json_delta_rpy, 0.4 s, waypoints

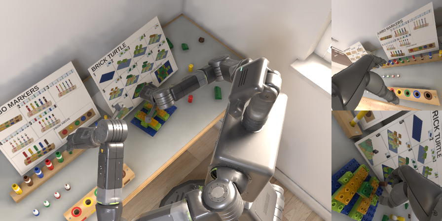R 395 -268 84, -11 -39 -91, 96 -27 0, 29, tips 15 16 124, 15 77 126, 6 43 74, -10 40 66, -21 39 60. L 470 136 336, 0 0 -100, -100 0 0, 96, tips 15 12 123, 21 -106 124, 4 -106 125, -13 -107 122, -28 -104 102. Base. Camera 92 596 1455, 14 -51 -85, -95 -32 4

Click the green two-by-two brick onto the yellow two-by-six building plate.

{"right": {"position": {"x": -14.7, "y": 34.8, "z": 1.3}, "rotation": {"roll": 23.1, "pitch": -6.1, "yaw": -3.5}, "thumb": {"thumb_x": 0.0, "thumb_y": 0.3, "thumb_z": -0.7}, "middle": {"middle_x": -0.4, "middle_y": 0.4, "middle_z": -0.4}, "ring": {"ring_x": -0.1, "ring_y": 0.1, "ring_z": -0.6}, "little": {"little_x": 0.5, "little_y": 0.1, "little_z": -0.7}}, "left": {"position": {"x": -0.5, "y": -0.3, "z": 0.2}}, "base": {"forward": -0.1, "left": 0.0, "turn_left": 0.0}}
